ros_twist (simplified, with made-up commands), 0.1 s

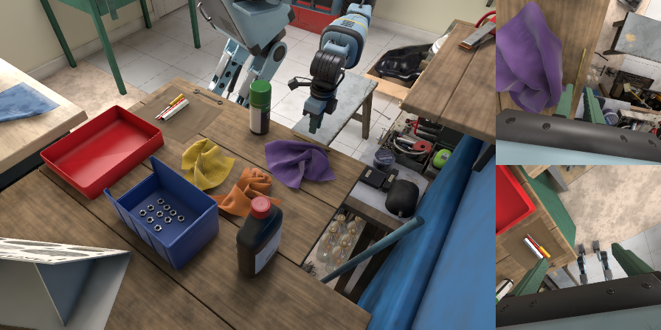R 497 40 293, 0 0 -100, 0 -100 0, 110. L 167 680 68, 1 0 -100, -95 -30 -1, 20. Base. Camera 775 1162 750, -39 -53 -75, -80 60 -1

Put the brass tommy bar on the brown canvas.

right_twist: {linear: {x: 0.000, y: 0.000, z: 0.000}, angular: {x: 0.00, y: 0.00, z: 0.00}}
right_gripper: {position: 0.110}
left_twist: {linear: {x: 0.003, y: 0.006, z: -0.010}, angular: {x: 0.00, y: 0.00, z: 0.00}}
left_gripper: {position: 0.020}
cmd_vel: {linear: {x: 0.000, y: 0.000}, angular: {z: 0.00}}
